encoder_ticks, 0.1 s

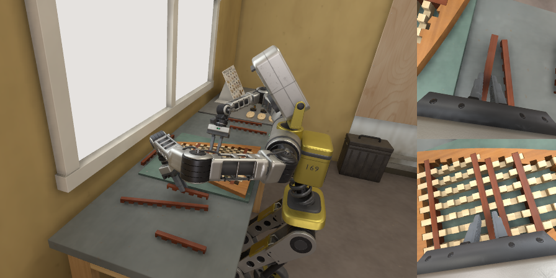R joints 108 59 -111 122 -68 55 -35, 371 -127 60, 1 50 -87, 100 -2 0, 25. L joints 100 42 -107 89 -61 102 -135, 393 220 50, -50 0 -87, 0 100 0, 15. Torso joints 327. Base. Camera 73 1024 670, 25 -87 -42, -95 -31 8
3277,2724,785,3436,1271,2675,1652,25,3189,2525,833,3059,1353,3203,516,15,327,0,0,2048

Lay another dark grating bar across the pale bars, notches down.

3319,2835,779,3477,1259,2714,1690,25,3221,2494,833,3009,1417,3210,565,0,328,0,0,2048
